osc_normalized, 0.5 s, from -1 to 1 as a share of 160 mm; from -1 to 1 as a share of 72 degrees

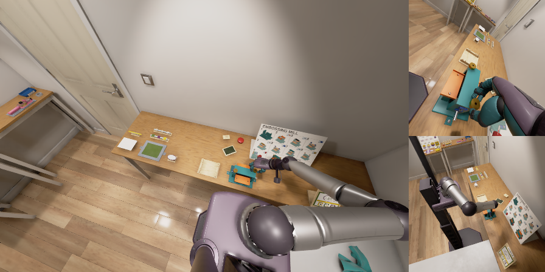R 408 -61 934, -1 -1 -100, 20 98 -2, 21, tips 15 29 124, 24 65 125, 6 66 125, -11 43 56, -22 42 50. Base. Camera 9 171 1823, 53 16 -83, 28 -96 0

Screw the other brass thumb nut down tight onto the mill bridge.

[0.010, 0.012, 0.007, 0.008, -0.001, -0.733, 0.90, 0.014, 0.073, -0.027, -0.009, -0.030, -0.008, 0.001, -0.028, -0.013, 0.000, 0.000, 0.000, 0.000, 0.000, 0.000, 0.000, 0.000, 0.000]
